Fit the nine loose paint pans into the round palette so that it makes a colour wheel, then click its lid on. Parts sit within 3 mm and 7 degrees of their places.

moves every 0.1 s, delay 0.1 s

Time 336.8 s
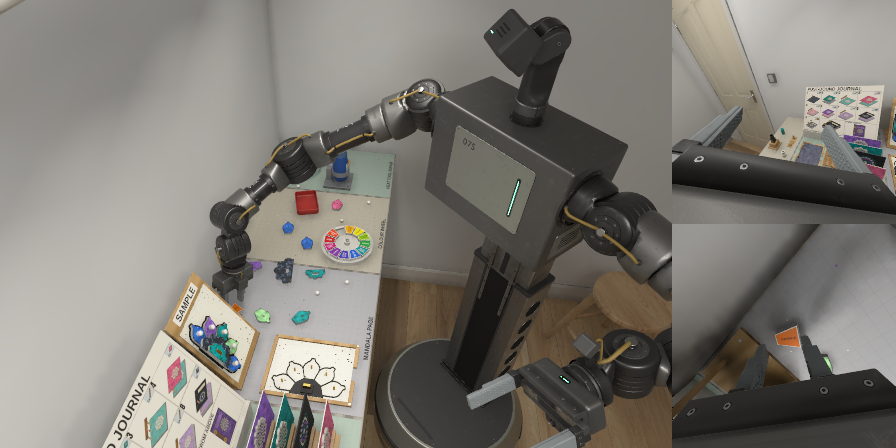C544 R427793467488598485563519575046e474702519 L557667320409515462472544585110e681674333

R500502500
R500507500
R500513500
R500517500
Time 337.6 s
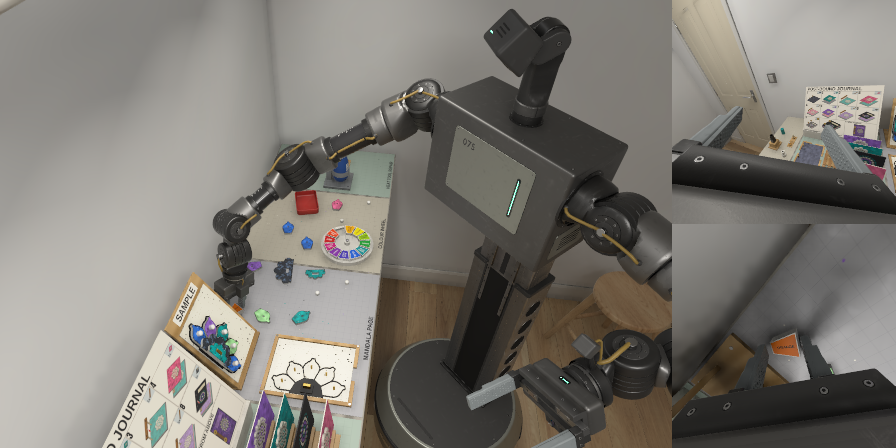C544 R427800466488598485563519575046e476705515 L557667320409515462472544585110e681674333

hold
hold
hold
R500500500500500500482
hold
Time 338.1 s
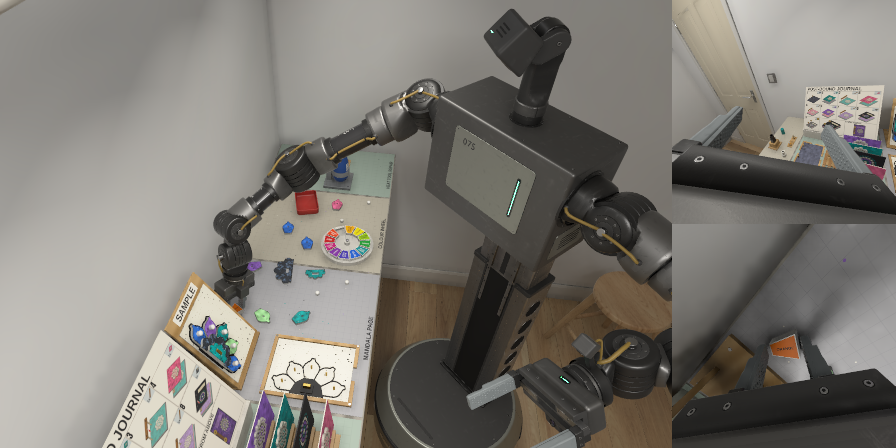C544 R427801466488598485563519575046e476706515 L557667320409515462472544585110e681674333

hold
hold
R500498501
R501492502
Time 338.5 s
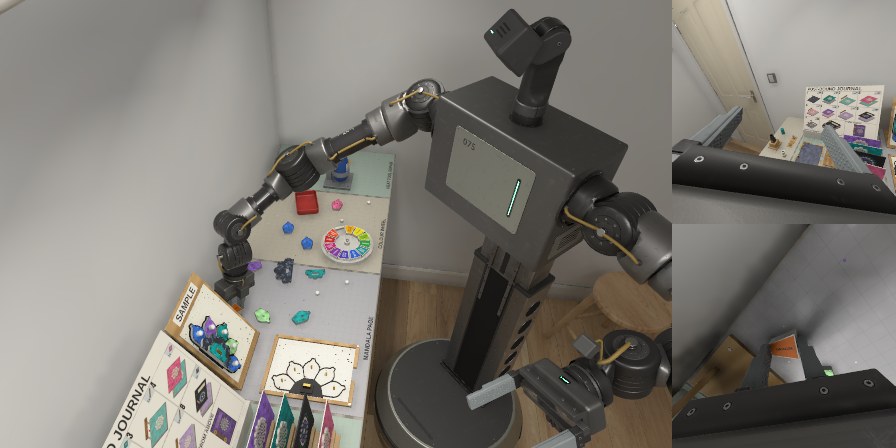C544 R427801466488598485563519575037e476706515 L557667320409515462472544585110e681674333

R505482505501498500500
R513469513502495503500
R522461523503492506500e500492559
R532463534504489510500e506494568
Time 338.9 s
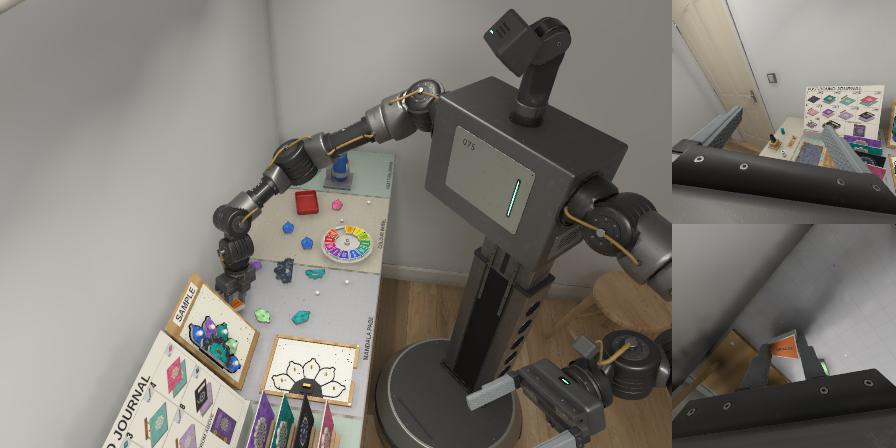C544 R430794468486598486560519577037e474703523 L557667320409515462472544585110e681674333

R538471541505488512500
R542482544507486513500
R543491545508485510500
R545498546509484506500
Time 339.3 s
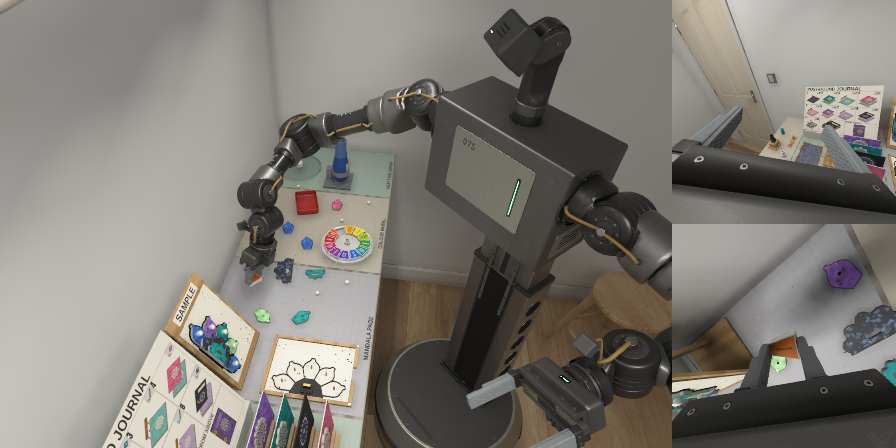C544 R443782484472595489544522587037e477700549 L557667320409515462472544585110e681674333

R544500546509484503500
R544501546510483501500
R545501547510482499500
R545501547510482499500
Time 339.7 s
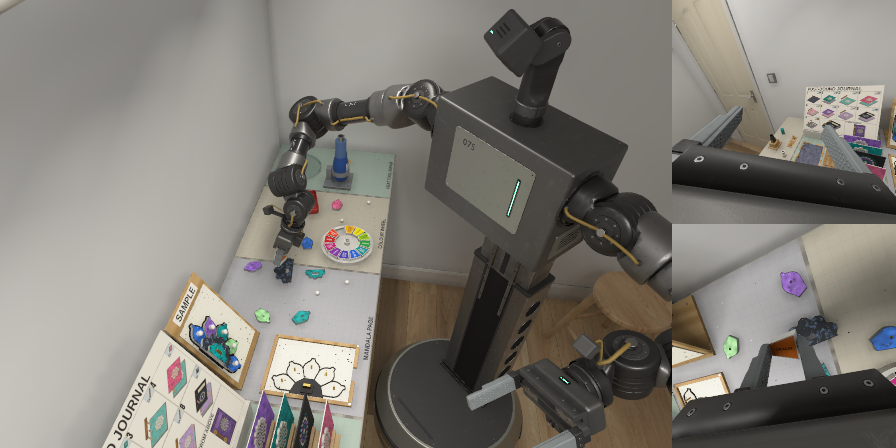C544 R461781503467594494521513597037e483696566 L557667320409515462472544585110e681674333

R545501547511483498500
R544501546510483497500
R544501546509483494500
R544502546505484488500
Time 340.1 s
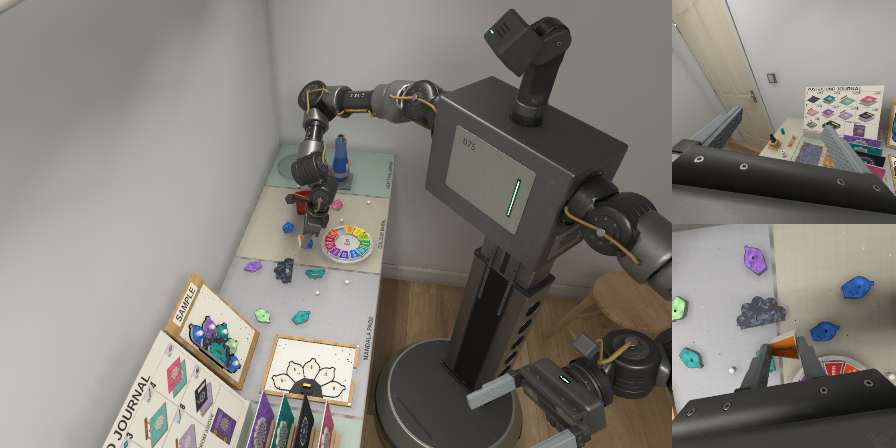C544 R479781522470595500496499600037e489690579 L557667320409515462472544585110e681674333

R543505545502485484500
R542510545498486482500
R539516541496487483500
R530522533496489487500
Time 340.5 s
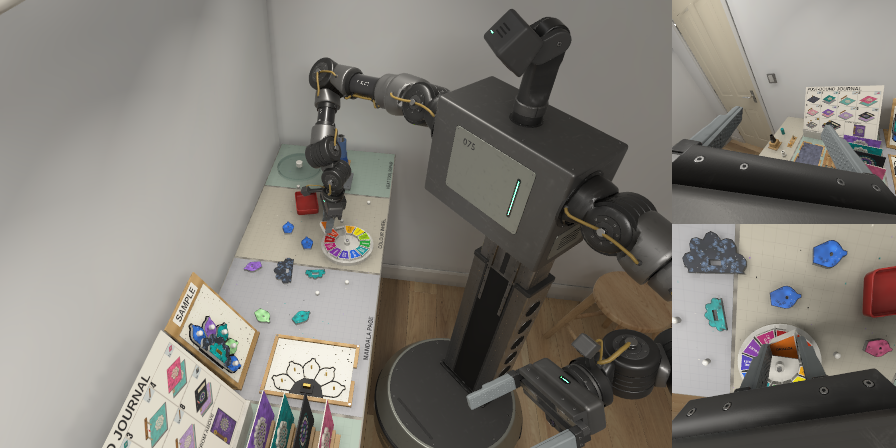C544 R498784543492600499472498596037e499674594 L557667320409515462472544585110e681674333

R520525521497492493500
R510519510498496497500
R504511504
hold
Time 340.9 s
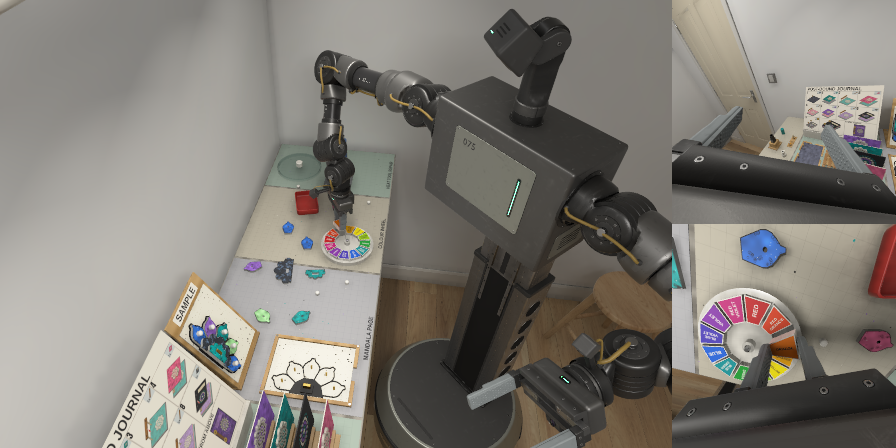C544 R505793551502600495463505593037e500674595 L557667320409515462472544585110e681674333

L501500500
hold
hold
hold
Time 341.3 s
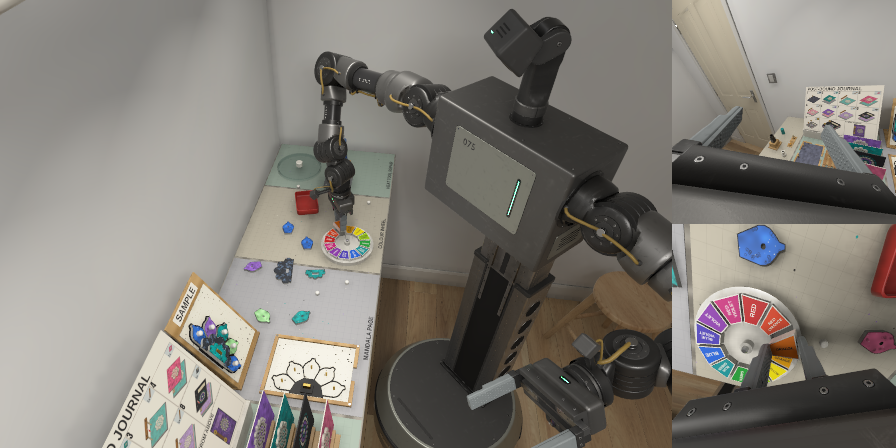C544 R505793551502600495463505593037e500674595 L557667320409515462472544585110e681674333

R500502500
R500504500
R501506501500500499500
R501506501
R501506500
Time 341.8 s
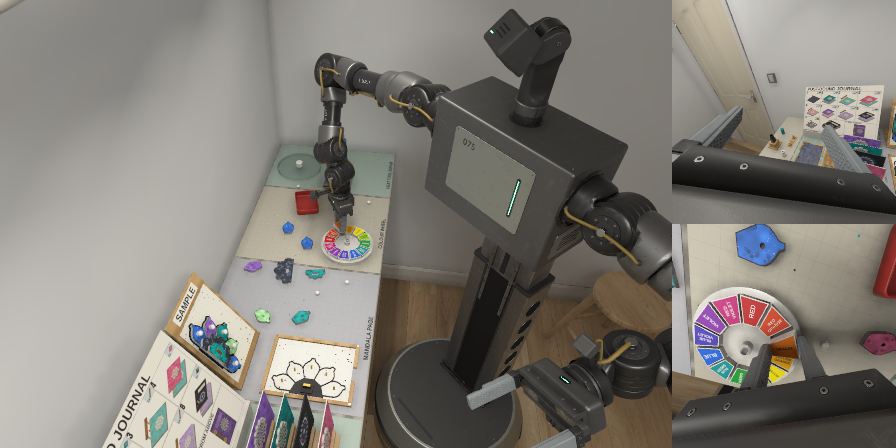C544 R505795551502600495463505593037e500676594 L557667320409515462472544585110e681674333

R500505499
R500504499
R501503498
R502502497499500500500
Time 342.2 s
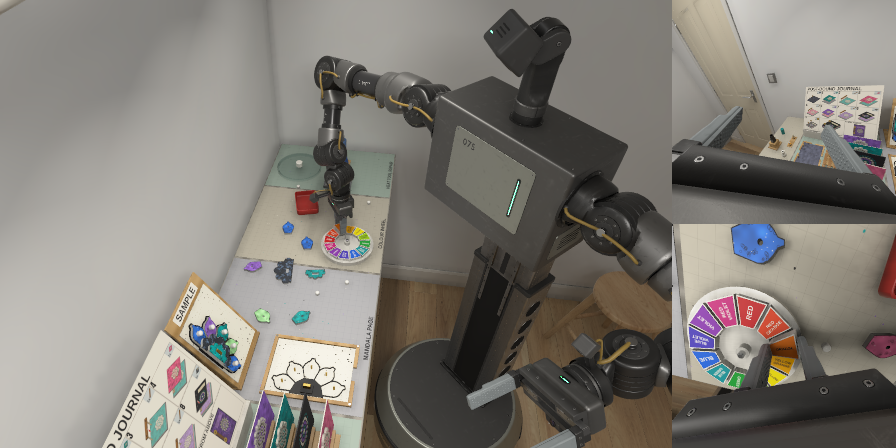C544 R505797551503600495463505593037e500678594 L557667320409515462472544585110e681674333

R501502497498500500500
R501502498495500498500
R500503499492500497500
R500502500492500497500
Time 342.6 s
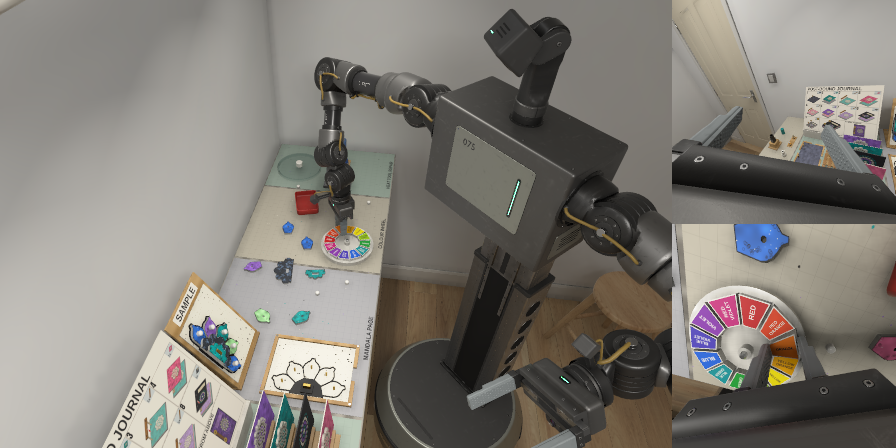C544 R506798550503600492463509593037e500678594 L557667320409515462472544585110e681674333

R500501500493500498500
hold
R500499500
hold
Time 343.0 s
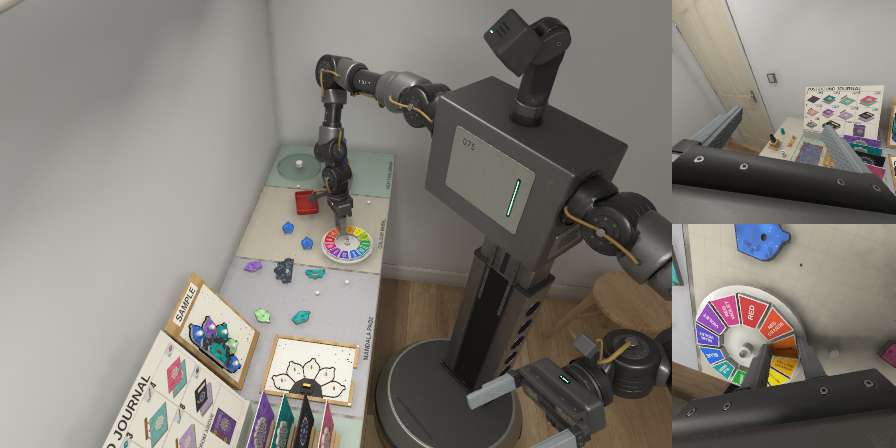C544 R506798550507598483464519591037e501676595 L557667320409515462472544585110e681674333

hold
R500500500
R500500500499500499510
hold
R500500500500500500500
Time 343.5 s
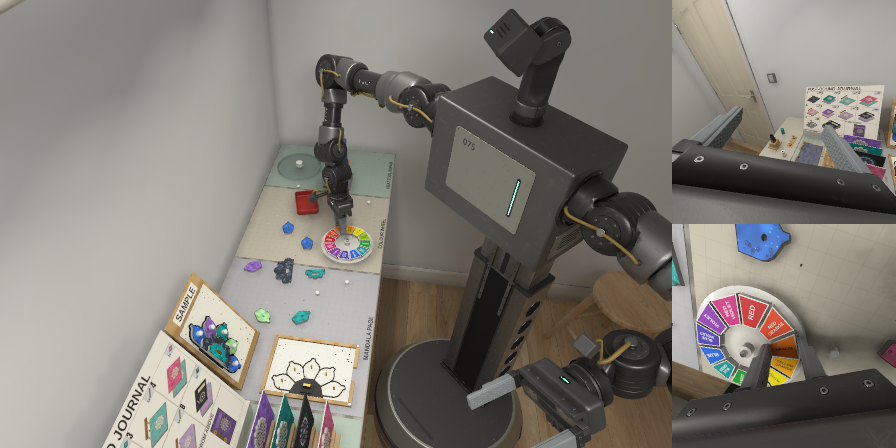C544 R506798550507598482464519591037e501676595 L557667320409515462472544585110e681674333

hold
R500498501
R500491502
R497482507502502501500
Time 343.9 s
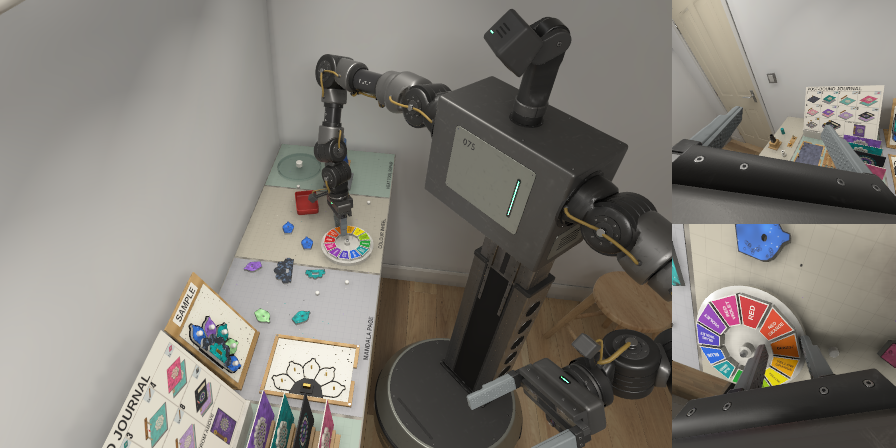C544 R506798550507598482464519591047e501675595 L557667320409515462472544585110e681674333

R491472519507507504500
R486468533512512508500
R482473544517515513500
R480483550519518516500
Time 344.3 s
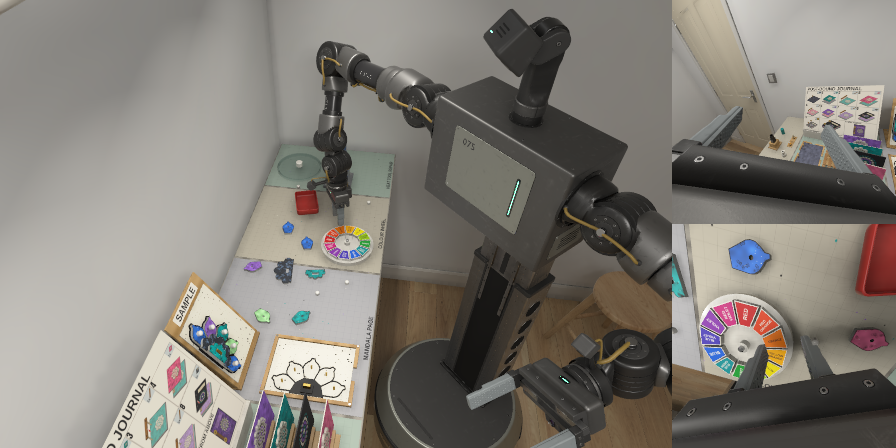C544 R502787559498600493474506596047e503662598 L557667320409515462472544585110e681674333

R478492553518520516500
R476497556514522515500
R475499558508523512500
R476500559502524509500
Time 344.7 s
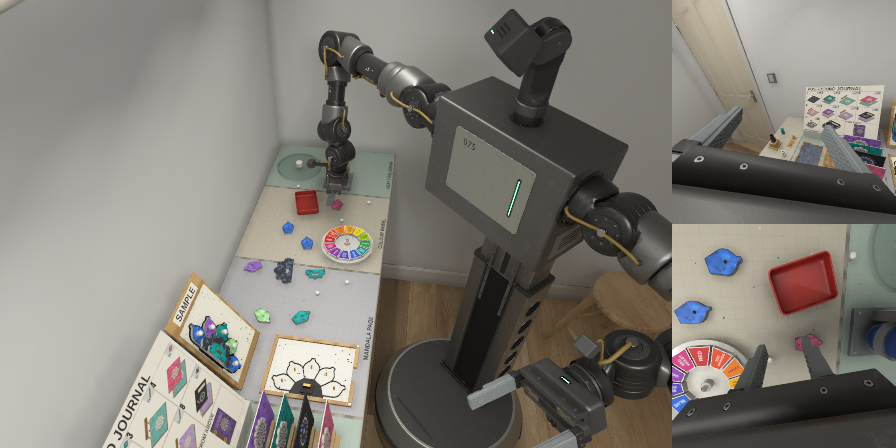C544 R492783580479596519504482598047e504658598 L557667320409515462472544585110e681674333

R475499559499525507500e505489503
R476500558497524506500e505493503
R474500559497525506500e503499502
R475500560496524505500
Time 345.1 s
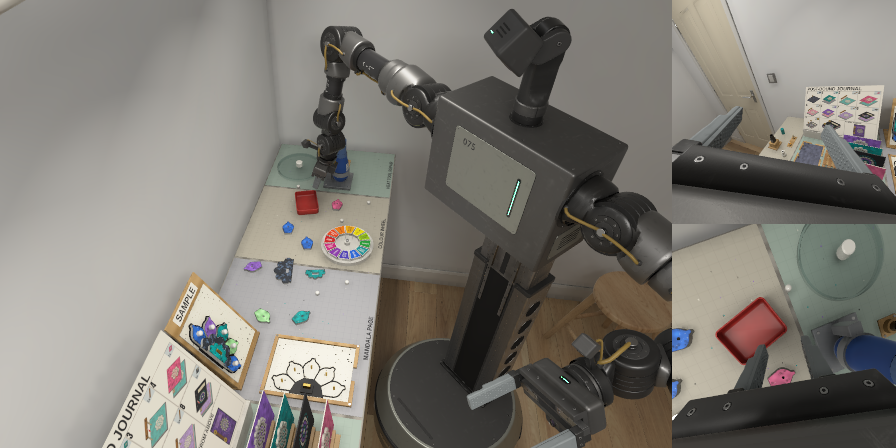C544 R482783604477594524538486591047e505655599 L557667320409515462472544585110e681674333

R474500559496523505500
R475500560496522505500
R475502560497521505500
R477505556499518506500
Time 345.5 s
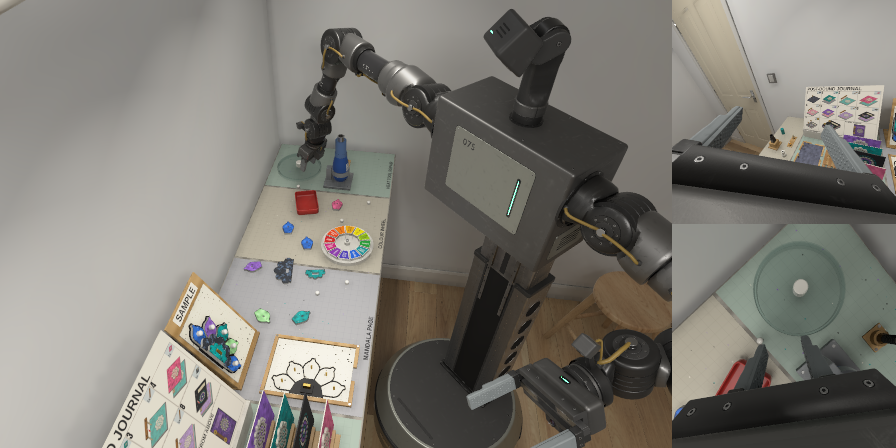C544 R472784625479594526563493577047e505658599 L557667320409515462472544585110e681674333

R480513546501514506500
R487518532501509505500
R493516517501505503500
R498509506
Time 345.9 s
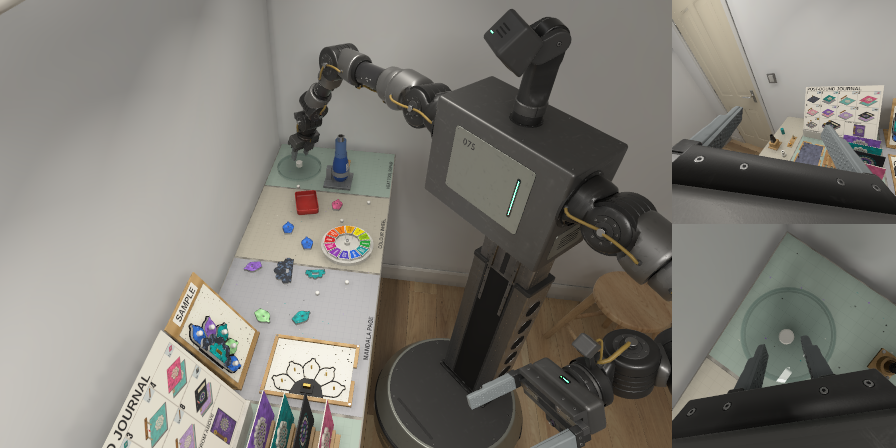C544 R464789645477593529579500562047e503673597 L557667320409515462472544585110e681674333

hold
hold
hold
hold
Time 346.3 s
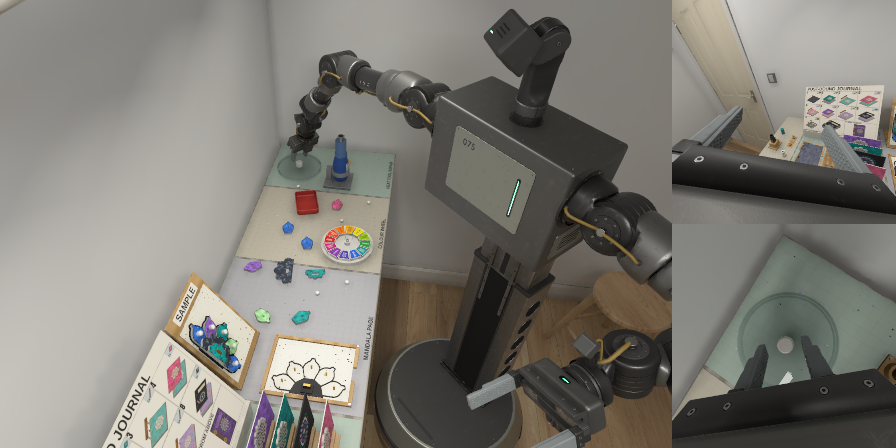C544 R463790646477593530579500561047e503674597 L557667320409515462472544585110e681674333

R499508501500500500505
R499514501
R499519500
R499517501
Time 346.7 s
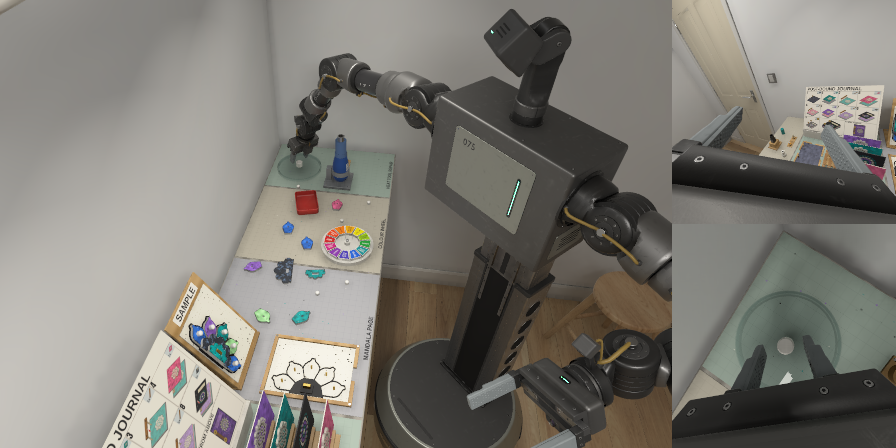C544 R463794646477593530579500561052e503680596 L557667320409515462472544585110e681674333

R500513501
R500508501
hold
R500501499
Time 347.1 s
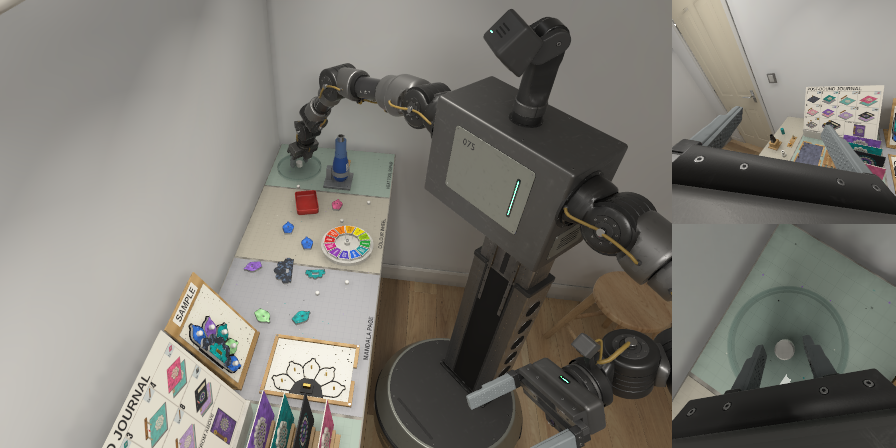C544 R463799646477593530579500561052e504684595 L557667320409515462472544585110e681674333

hold
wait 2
R500500500500500500465
hold
hold
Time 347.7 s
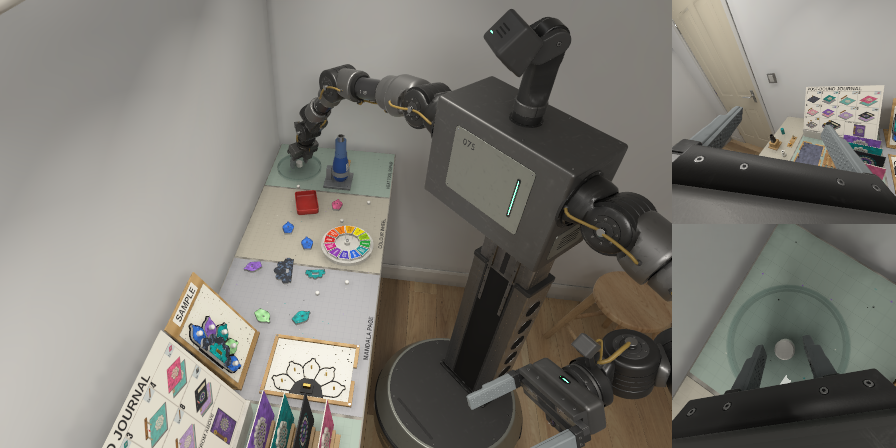C544 R463799646477593530579500561045e504685595 L557667320409515462472544585110e681674333

hold
hold
hold
R500496499
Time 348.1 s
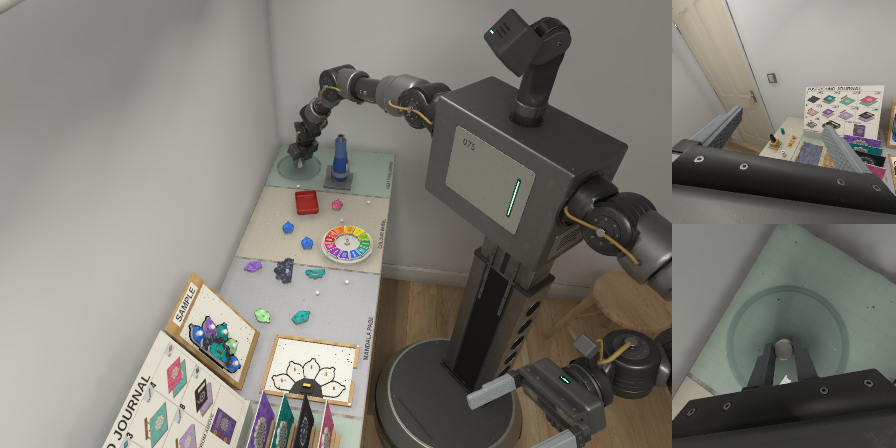C544 R463799646477593530579500561025e504685595 L557667320409515462472544585110e681674333

R500489498
R498477491500498500500
R496466478499494499500
R494462463499489498500
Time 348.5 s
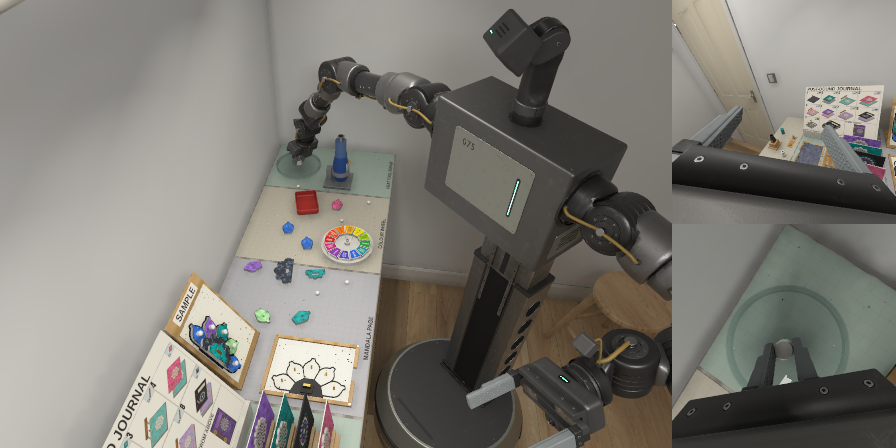C544 R462793644477593530578500562025e503679596 L557667320409515462472544585110e681674333

R494466450498486497500
R496475442498483497500
R499484439498481498500
R504492439498480498500
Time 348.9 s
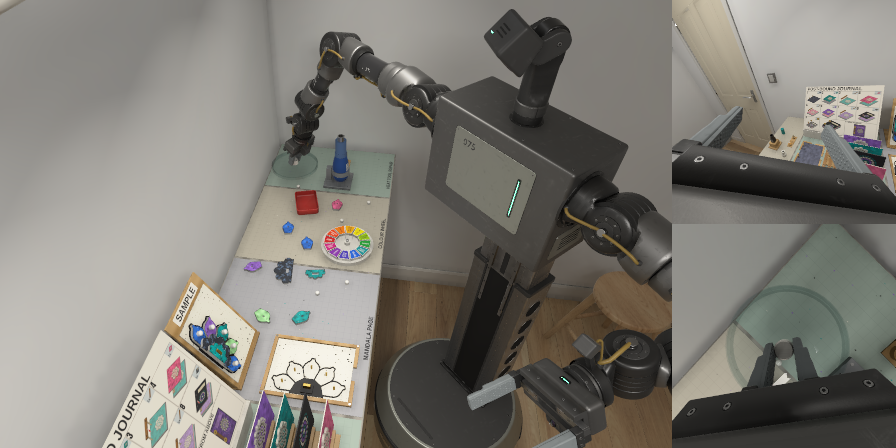C544 R461780620474594522561499579025e505658599 L557667320409515462472544585110e681674333

R511496440498479498500
R520499442498478499500
R529499445498477499500e504492502
R537500450498478500500e504495502
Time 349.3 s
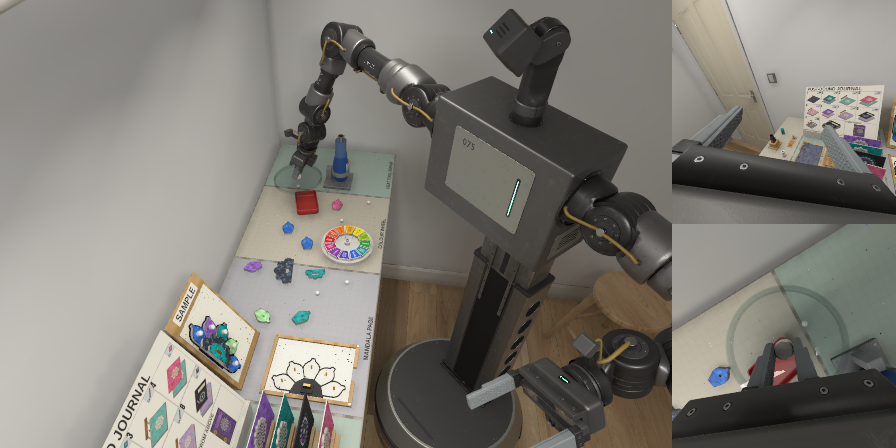C544 R468779597471595512534499594025e506653599 L557667320409515462472544585110e681674333

R541500453499478501500e505497503
R544500456499478501500e502501501
R544500455499478502500
R543501454499479502500
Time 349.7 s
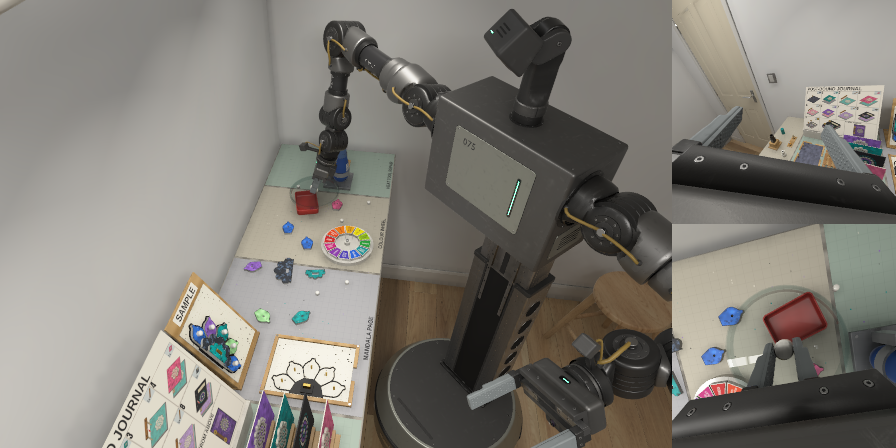C544 R483779581467594502507500600025e507652600 L557667320409515462472544585110e681674333

R538501451500481502500
R534501448500482502500
R530502444500484503500
R526505444500487503500
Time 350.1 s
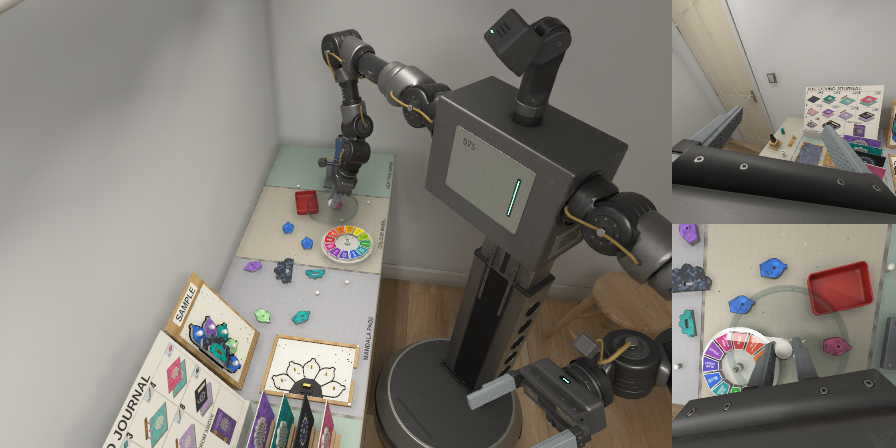C544 R499779560465593493481500598025e505660600 L557667320409515462472544585110e681674333

R524510443500491502500
R520517450
R514524463
R508524478
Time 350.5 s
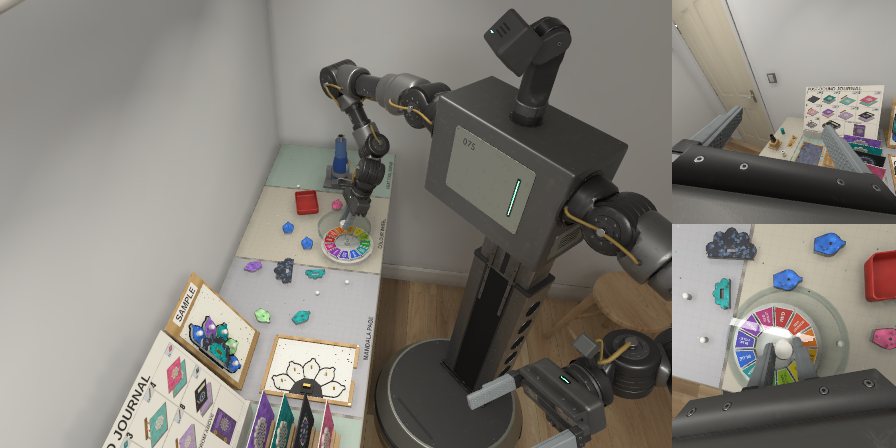C544 R508785539464593489471500596025e504682596 L557667320409515462472544585110e681674333

R503517491
R500508498
R500502500500499500500
hold
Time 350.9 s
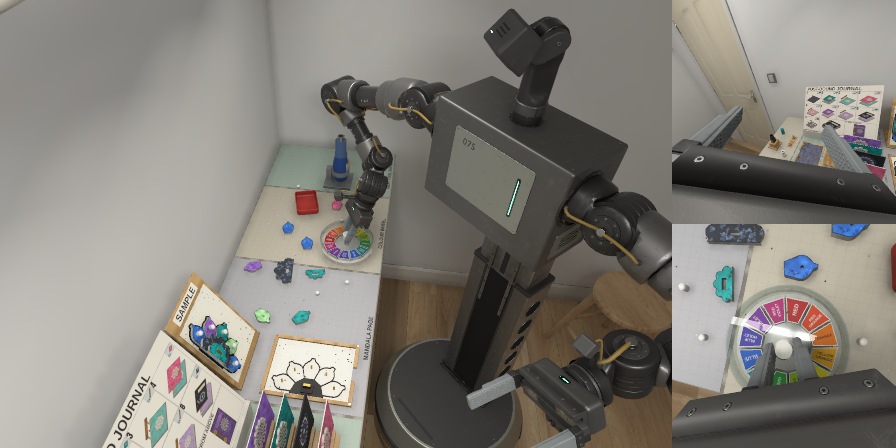C544 R510791535464593489471500596025e505693592 L557667320409515462472544585110e681674333

hold
hold
R501501501
R502503501
R503504501499500500500
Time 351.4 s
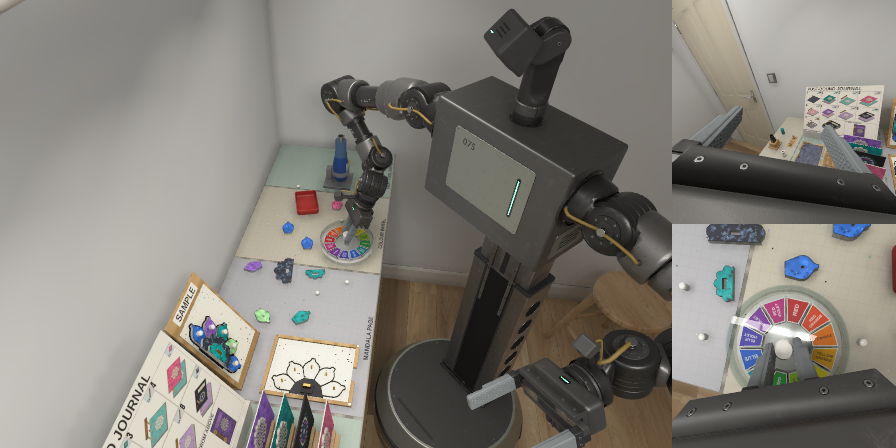C544 R510791536464593489470499595025e505693592 L557667320409515462472544585110e681674333

R502505501
R501505501
R500506500
R500506500
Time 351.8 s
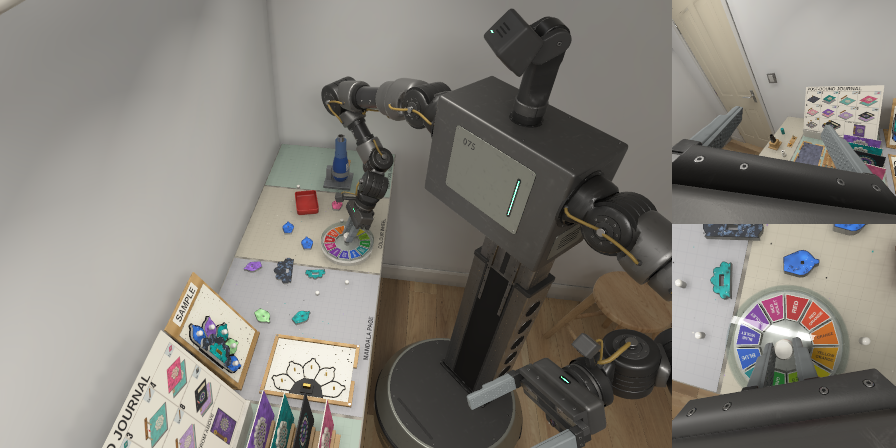C544 R511793536464592488470500595025e505694592 L557667320409515462472544585110e681674333

R500506500
R500505500
R499507500500500500500
R499509500
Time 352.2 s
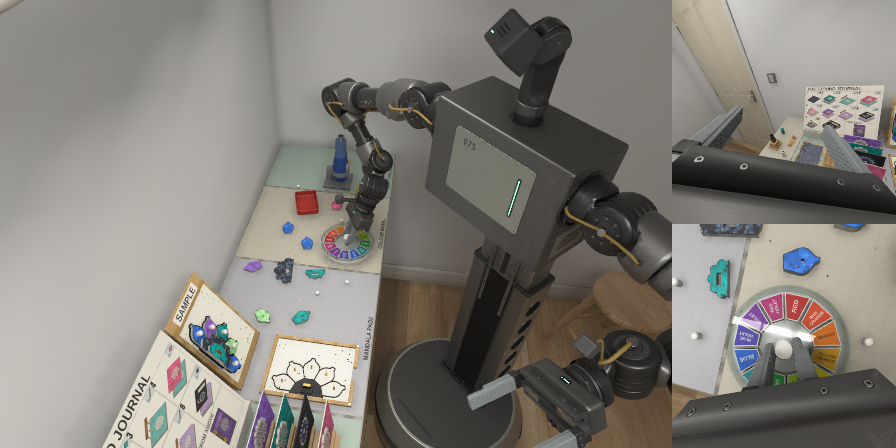C544 R510794536463592489470500595025e505695592 L557667320409515462472544585110e681674333

R499512500
R498514500e497508493
R498515500
R498515499
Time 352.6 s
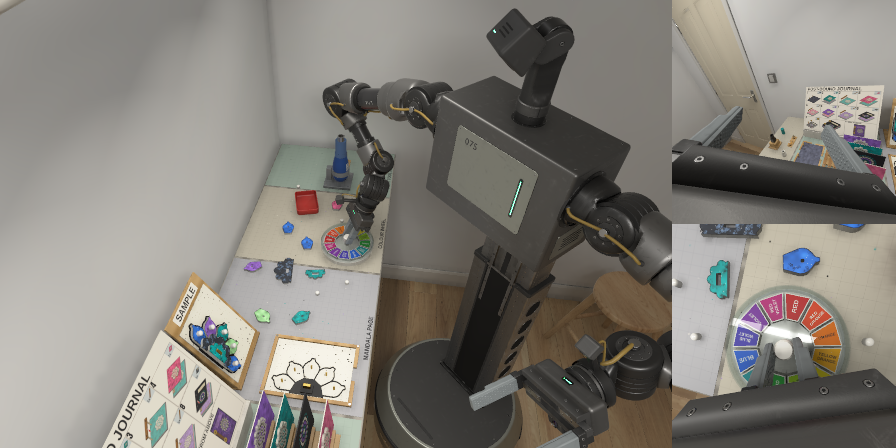C544 R510795536462592489471500596026e505696591 L558667320409515462472543585110e681674333

R499501501500500499500
R499501500
hold
hold
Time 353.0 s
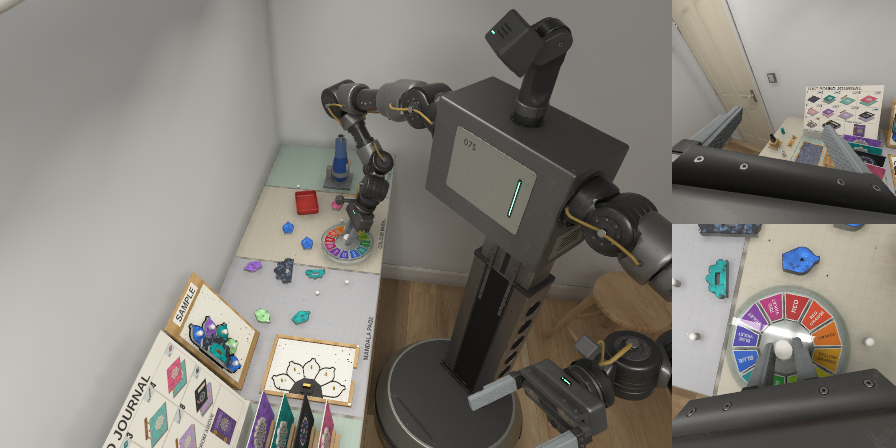C544 R510795536463592489471500596025e505696591 L557667320409515462472544585110e681674333

hold
hold
R499500500
hold
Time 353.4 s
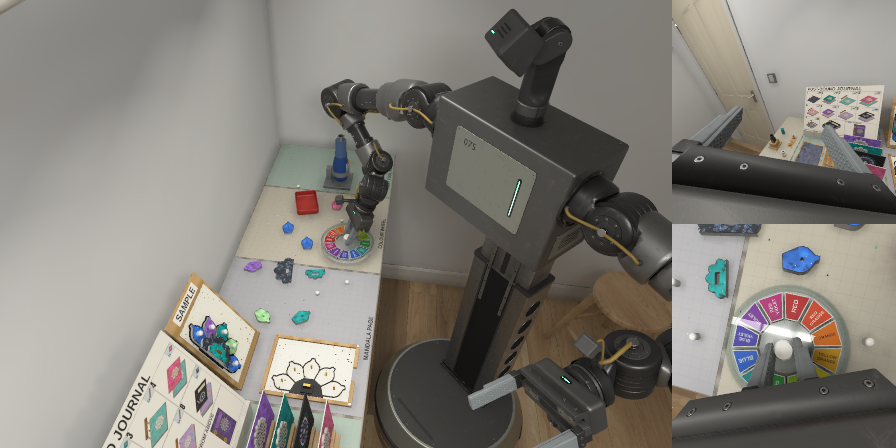C544 R510795536463592489471500596025e505696591 L557667320409515462472544585110e681674333

hold
hold
R500500500
hold
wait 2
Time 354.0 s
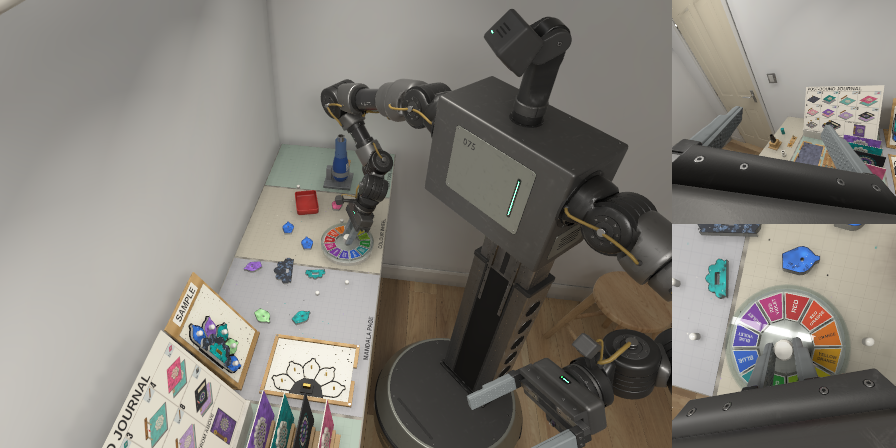C544 R510795536463592489471500596025e505696591 L557667320409515462472544585110e681674333

R500500500500500500527
hold
hold
hold
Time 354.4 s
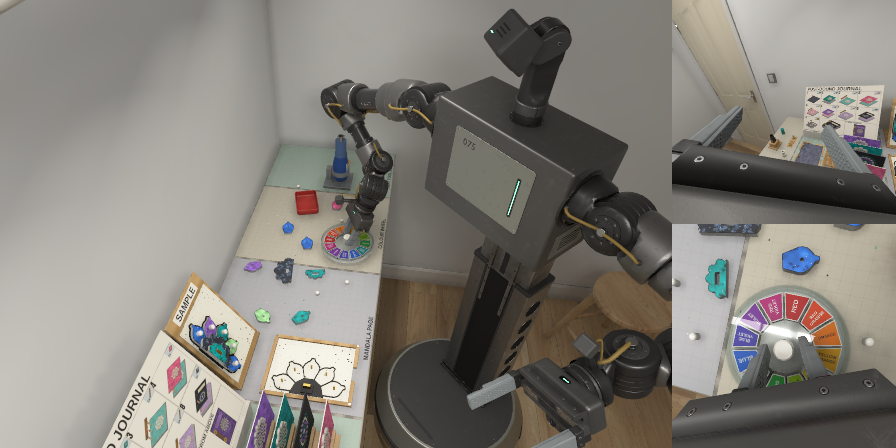C544 R510795536463592489471500596052e505696591 L557667320409515462472544585110e681674333

hold
R500495501
R500488503
R497480518504500498500
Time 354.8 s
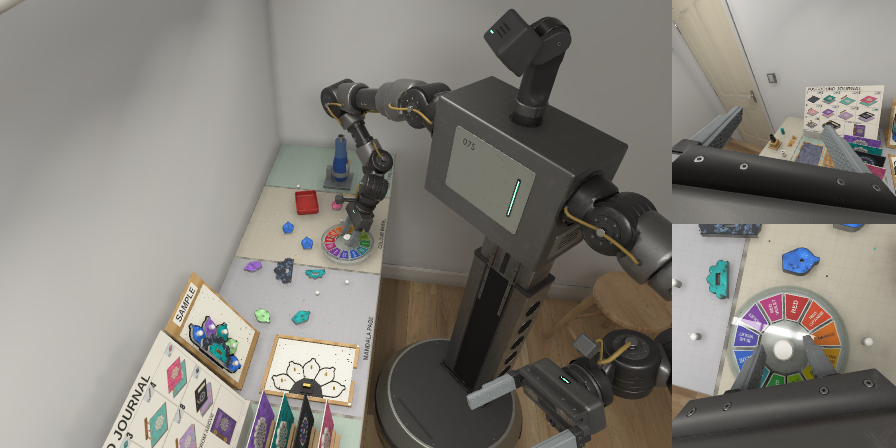C544 R510793536463592489471500596052e505694592 L557667320409515462472544585110e681674333

R494476537508501496500
R488478549511502495500
R485483553512502494500
R474486539510502495500
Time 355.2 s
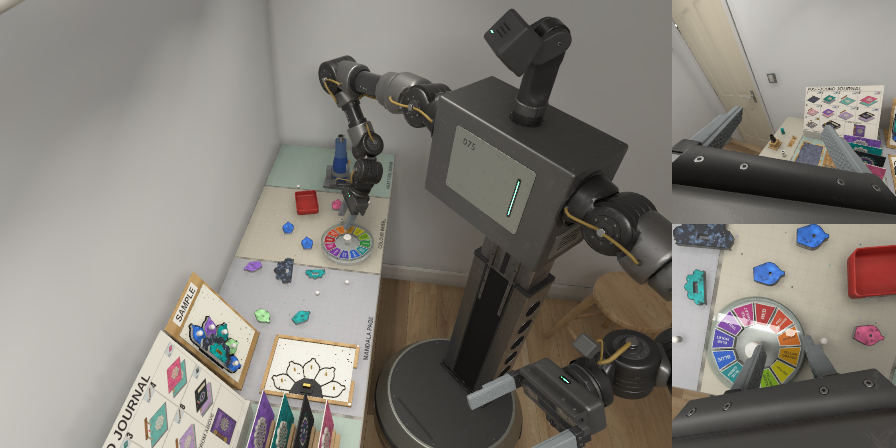C544 R506785553469595502472489595052e503673597 L557667320409515462472544585110e681674333

R458486516
R448485493
R450486478502500500500
R460489475503500500500
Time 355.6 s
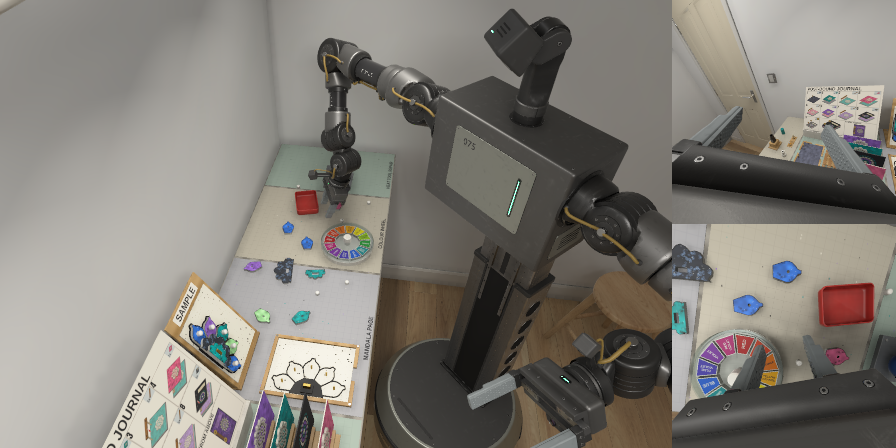C544 R490779555471595506473485595052e503665597 L557667320409515462472544585110e681674333

R472491480
R485495489502501499500
R494498496 L501500501
hold
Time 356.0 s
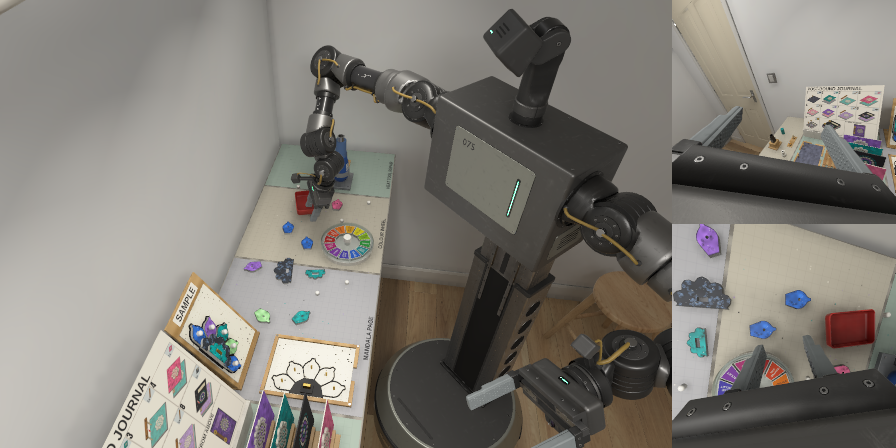C544 R480776548471595510473482595052e498671593 L557667320409515462472544585110e681674333

hold
hold
hold
hold
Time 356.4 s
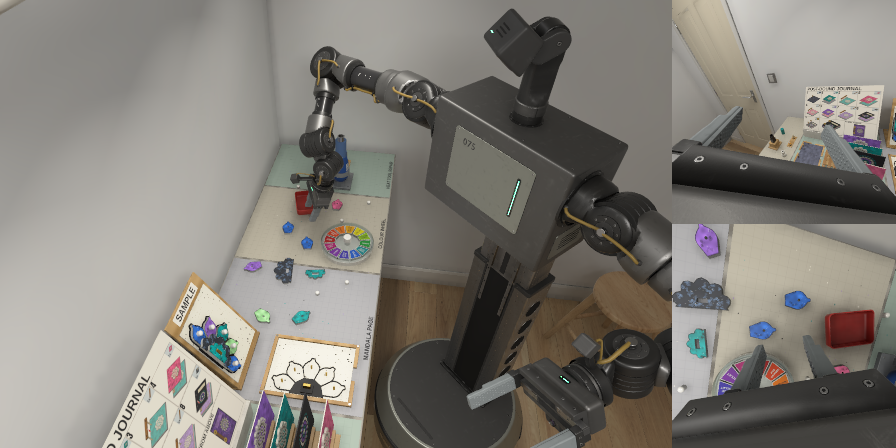C544 R480776548471595510473482595052e497672593 L557667320409515462472544585110e681674333

hold
hold
hold
hold
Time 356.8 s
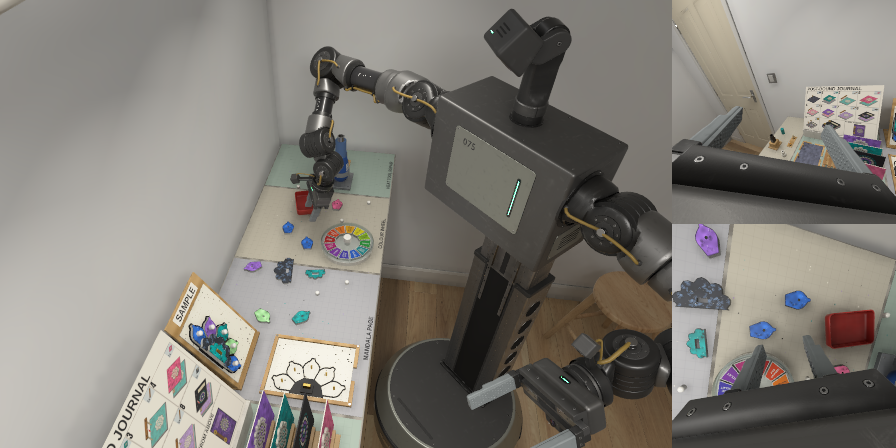C544 R480776548471595510473482595052e497672593 L557667320409515462472544585110e681674333

done
